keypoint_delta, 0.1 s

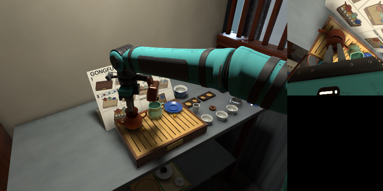R -83 465 590, 0 100 0, 21 0 98, 14. Camera 1425, -3 57 82, 100 6 0

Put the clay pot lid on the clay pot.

R501500501501501506499501496
